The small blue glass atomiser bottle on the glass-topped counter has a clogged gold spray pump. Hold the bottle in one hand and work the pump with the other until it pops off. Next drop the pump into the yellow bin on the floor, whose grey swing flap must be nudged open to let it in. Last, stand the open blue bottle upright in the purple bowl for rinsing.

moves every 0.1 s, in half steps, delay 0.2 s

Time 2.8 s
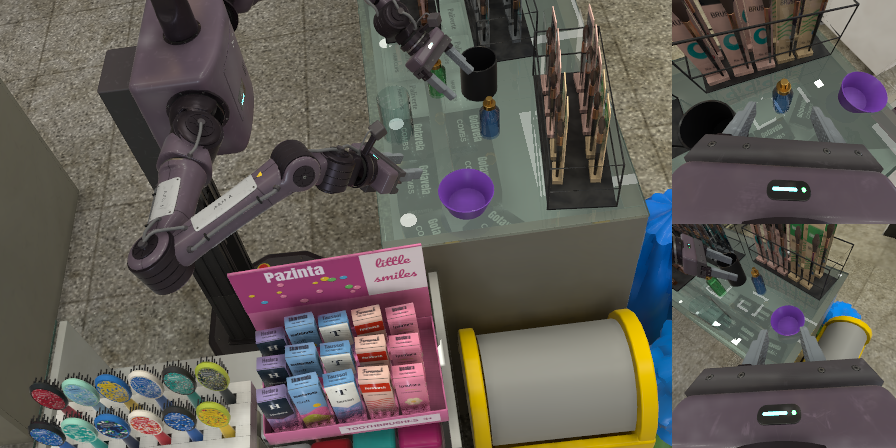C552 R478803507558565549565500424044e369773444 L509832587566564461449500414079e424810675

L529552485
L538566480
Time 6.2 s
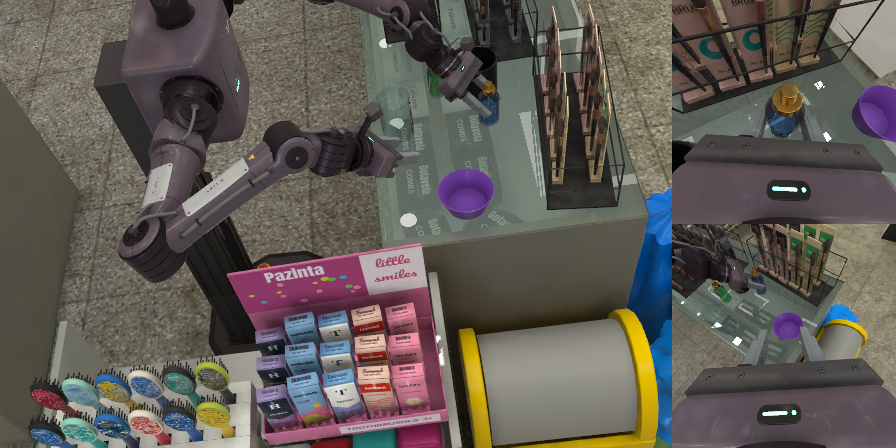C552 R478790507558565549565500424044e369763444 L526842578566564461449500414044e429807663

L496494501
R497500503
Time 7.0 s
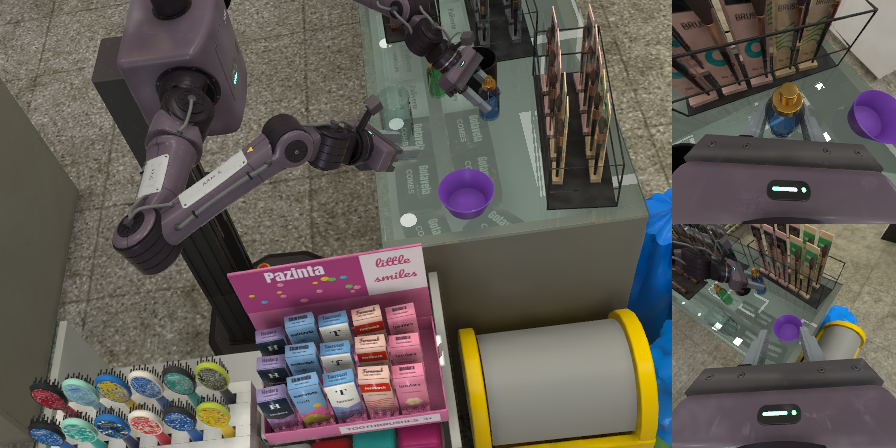C552 R478787507558565549565500424044e369757444 L526839577565565461448500414044e429801663

R510518514 L462482424500530500500
R515526516 L456480411500534500500
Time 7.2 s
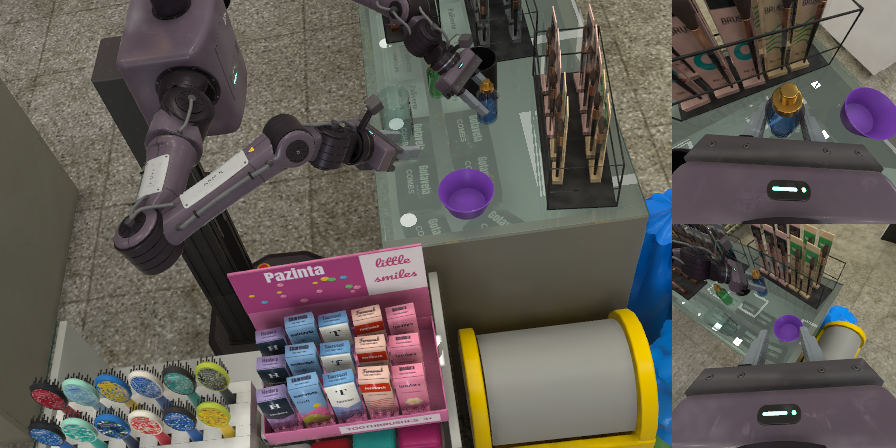C552 R479788508558565549565500424044e370757444 L524838573563565457443500418044e429801662

R518530519 L455478407498536499500
R522534523501500498500 L453478408498536499500
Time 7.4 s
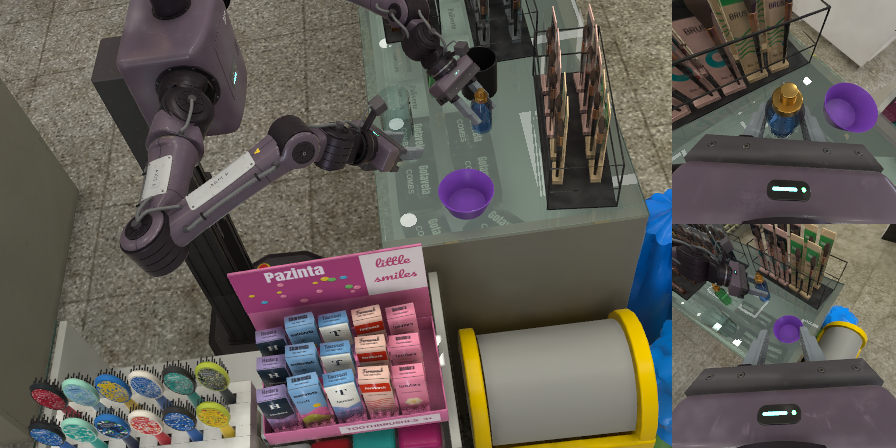C552 R481791509558565550565500424044e372758444 L519836563557565449434500425044e431800659

R523536527 L452476410500536500500
R522534525 L452476410500536500500
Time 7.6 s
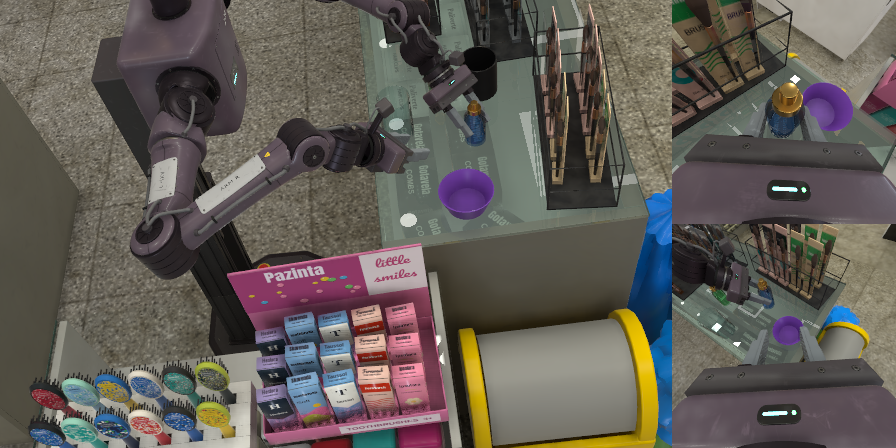C552 R483794511558564550565500424044e375760443 L514834553550564442424500435044e433799655

R522530523 L454476410500536500500
R516526518 L453480414500536500500
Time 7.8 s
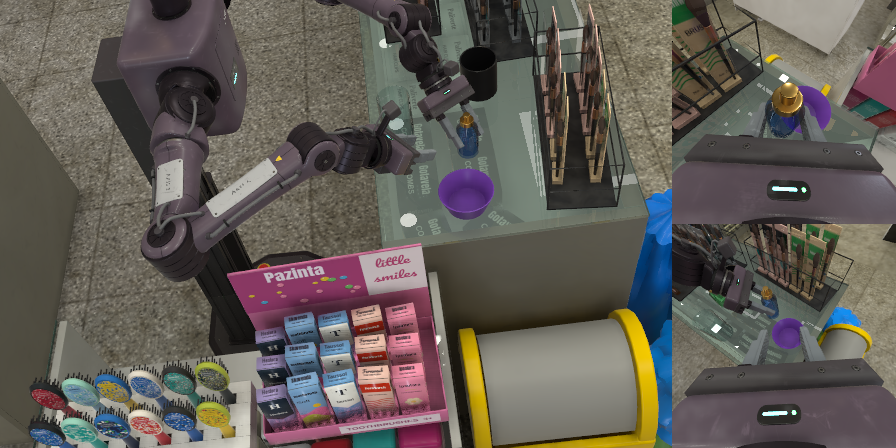C552 R486799514559564550565500424044e379763444 L509832542541564435416500446044e436797650

R511520515 L455480422498534501500
R505512511 L465482442498524501500
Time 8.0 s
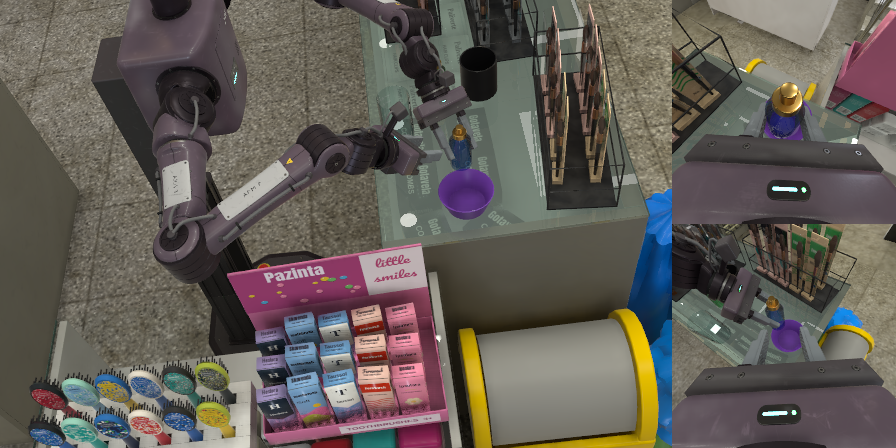C552 R489802516558564550565500424044e383766444 L504830532532564430409500459044e439795644

R502506508 L476488463500516500500
R500502506 L487492485
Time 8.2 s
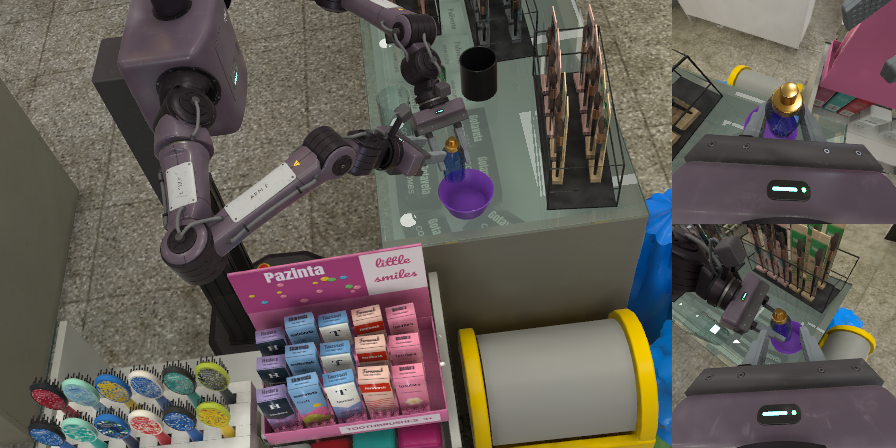C552 R491805517559564550565500424044e385768444 L500828524523564427405500470044e441793637

hold
hold
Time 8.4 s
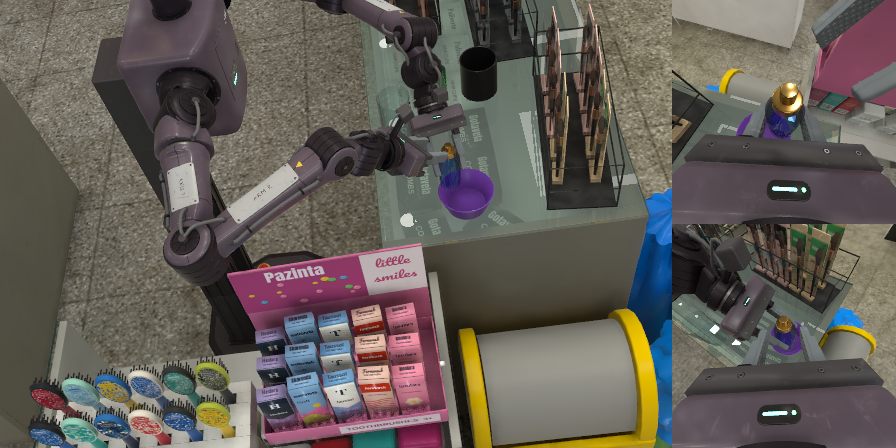C552 R491805518559564550565500424044e386769445 L498827520519564426403500475044e442791633

hold
R502504506
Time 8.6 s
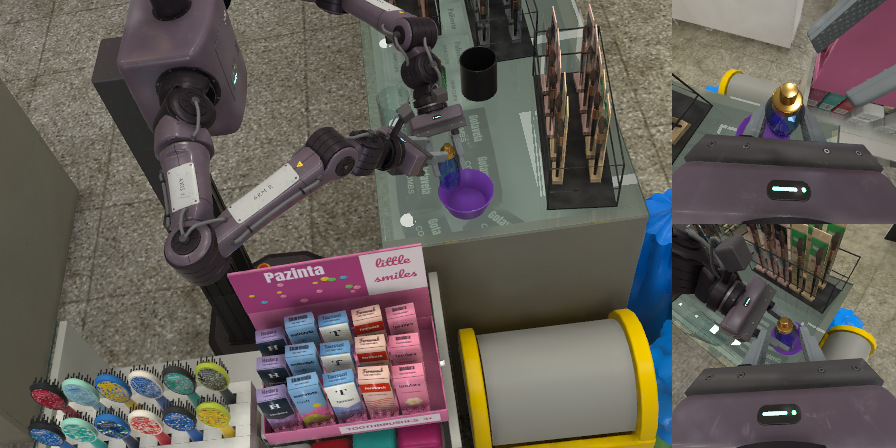C552 R491805518559564550565500424044e386769445 L498827520519564426403500475044e442790633

R510512512 L496498501
R518522519e535520510
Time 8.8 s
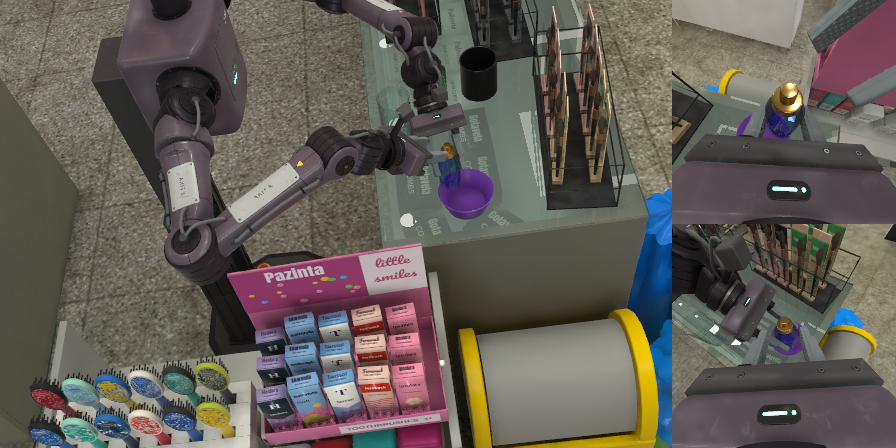C552 R491805518559564550565500424044e386769445 L498827520519564426403500475044e442790633

R527528525 Le498504492
R525526526
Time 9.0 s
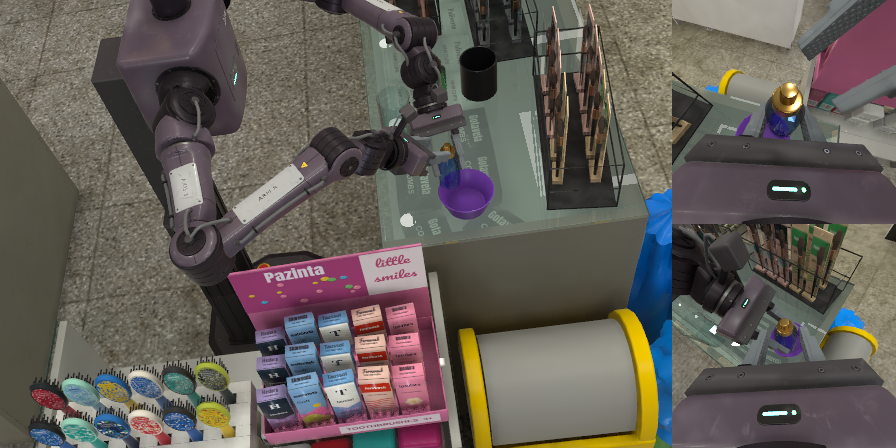C552 R493808519559564550565500424044e388771445 L498827520519564426403500474044e442790633

R518522519
R510514512
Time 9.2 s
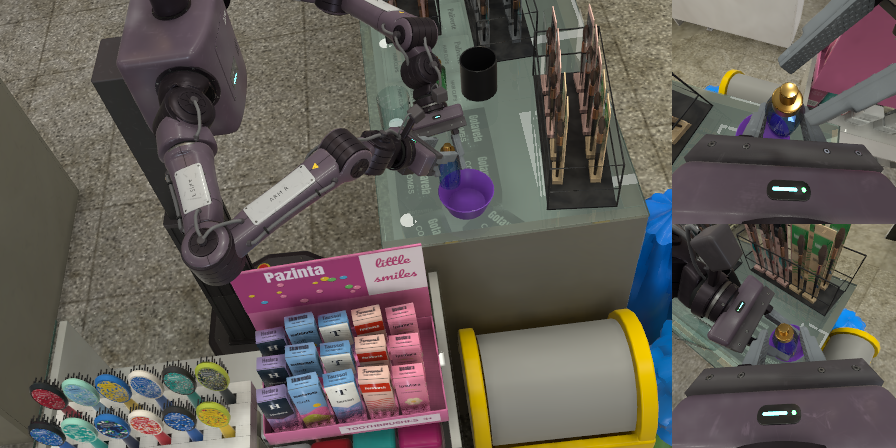C552 R496811522558564550565500424044e392773446 L498827520519564426403500474044e442791633

R502506508
hold
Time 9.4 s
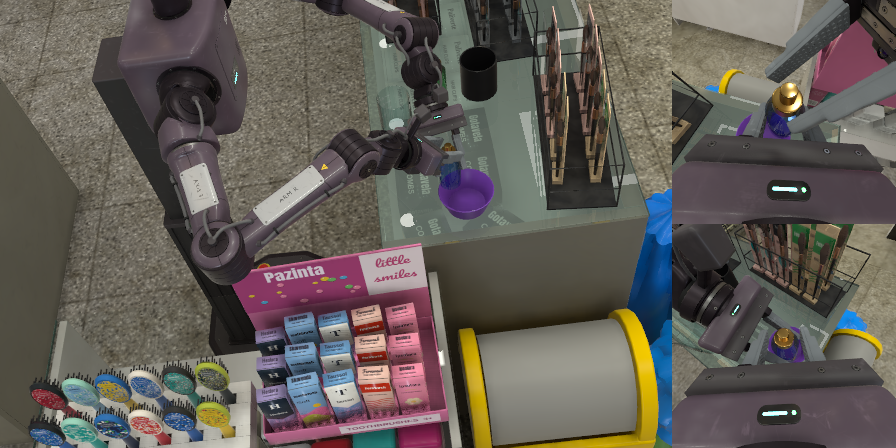C552 R499814524558564550565500424044e395776448 L498827520519564426403500474044e441791632

R497498503
R497498503500500500460
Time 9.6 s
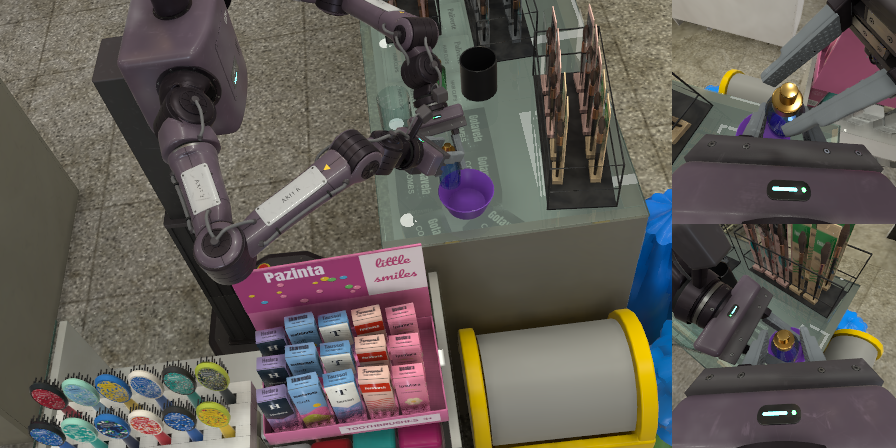C552 R499814524559564550565500424044e396776448 L498827520519564426403500474044e441791632

R499498502500500500460
R499498502500500500460
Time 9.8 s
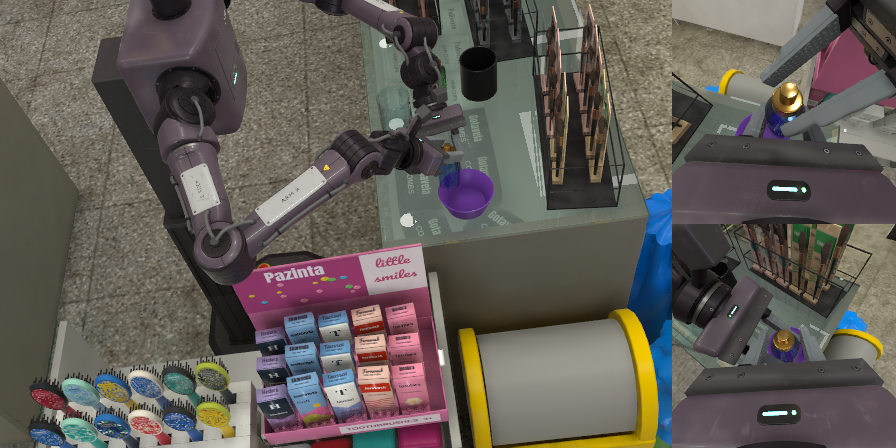C552 R499814524559564550565500424044e396776448 L498827520519564426403500474044e441791632

hold
R496498501499500498468
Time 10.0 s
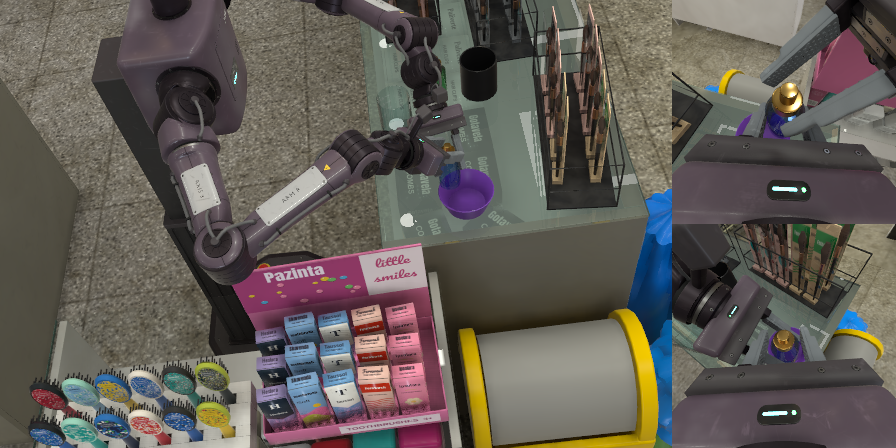C552 R499814524559564550565500424039e396777448 L498827520519564426403500474044e441791632

hold
R496498501
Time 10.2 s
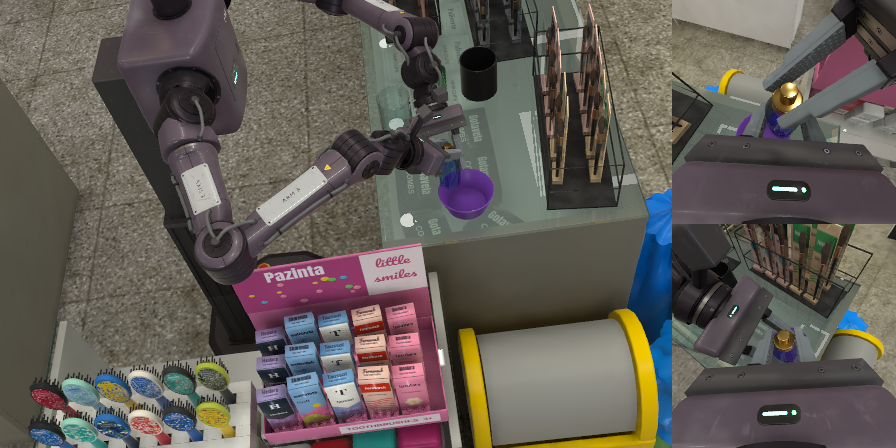C552 R499814524558564550565500424028e396777448 L498827520519564426403500474044e441791632

R497494503
R499490502
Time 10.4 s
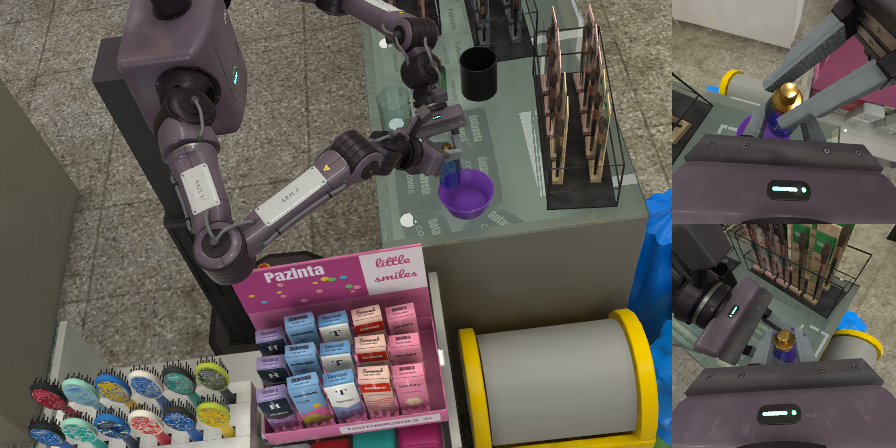C552 R499814524559564550565500424028e396776448 L498827520520564426403500474044e441791632

R499486502
R497480503
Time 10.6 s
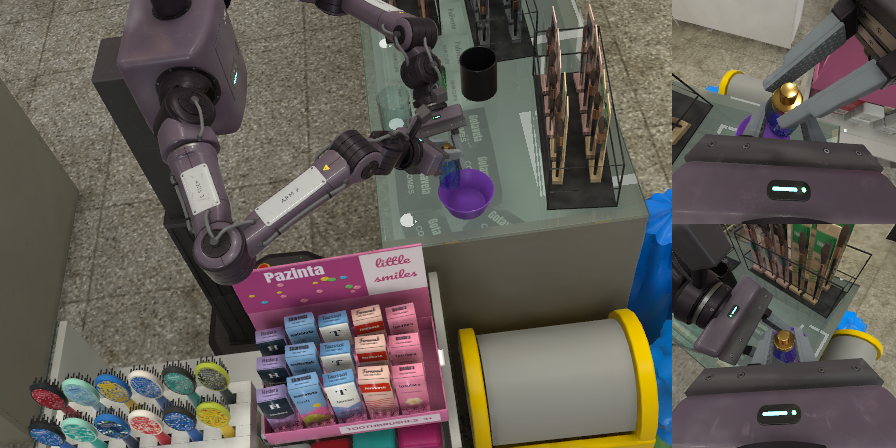C552 R499814524559564550565500424028e396776448 L498827520520564426403500474044e441791632

R497472503
R497466503500500500500
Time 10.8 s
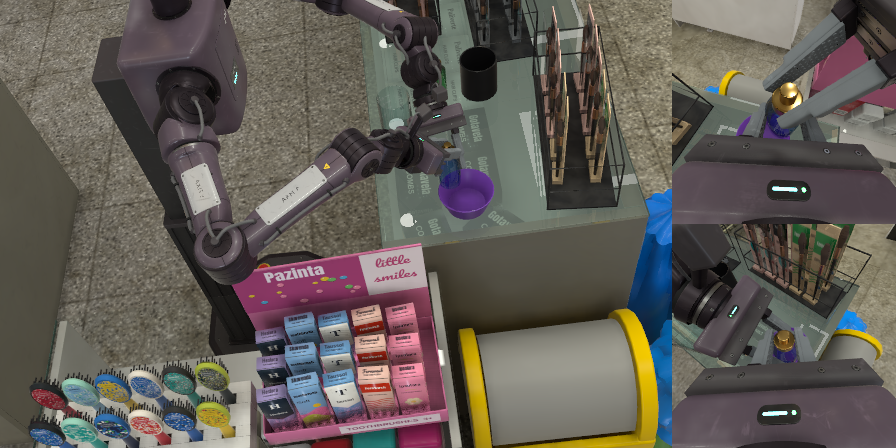C552 R499813524559564550565500424028e396776448 L498826520519564426403500474044e441791633

R494470502
R496480501
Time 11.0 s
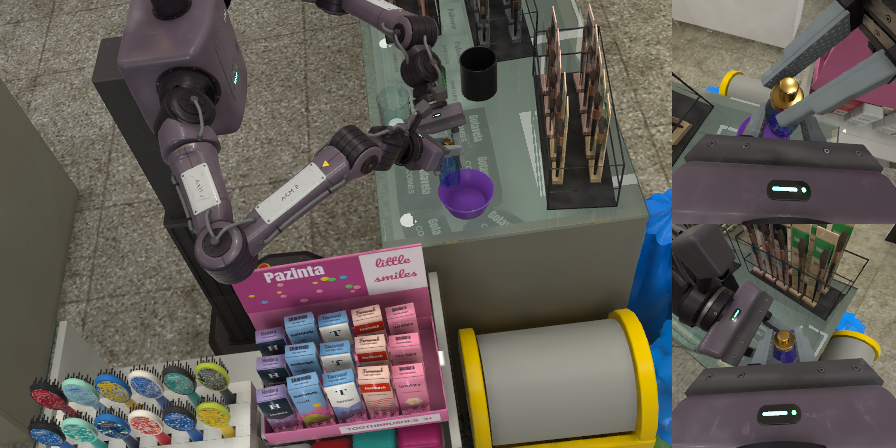C552 R499810525559563550565499424028e397776448 L498827520519565426403500474044e442791633

hold
hold
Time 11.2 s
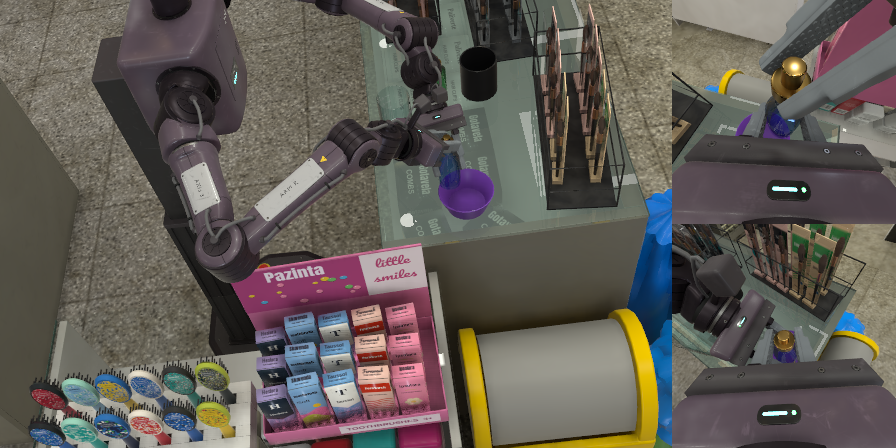C552 R499807524559564550565500424028e397776448 L498827520519564426403500474044e441791632

hold
R497498503
